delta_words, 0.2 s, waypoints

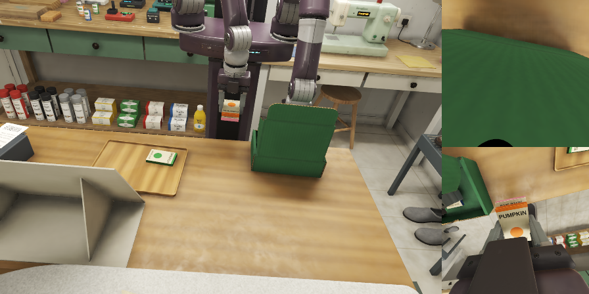R 69 516 851, 1 100 0, -100 1 10, 54. L 252 614 766, 0 100 1, -100 0 7, 53. Base. Camera 1473, 4 62 78, 100 -7 0

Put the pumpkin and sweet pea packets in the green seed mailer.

R right 0 close 10 L down 17 near 1 tipaway 0 close 9 B500500500
